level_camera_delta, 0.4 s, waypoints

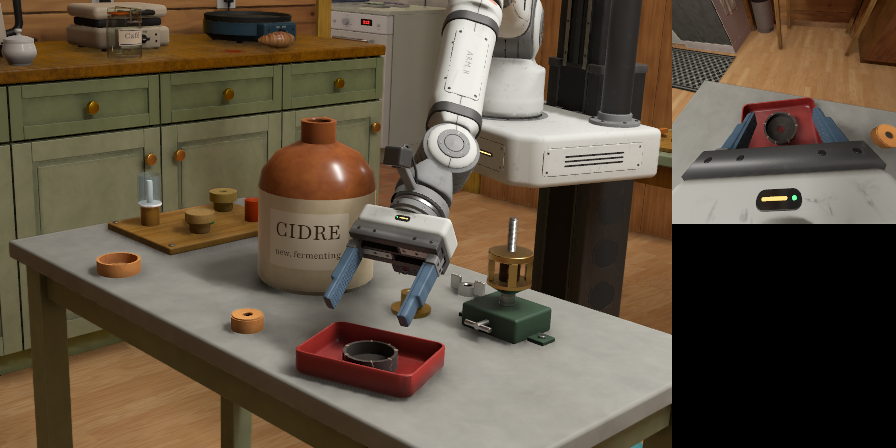R 47 382 1037, -41 59 -69, -86 -2 50, 81. Camera 455, 1 27 96, 100 -3 0

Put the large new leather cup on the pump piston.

R417388591502518498499
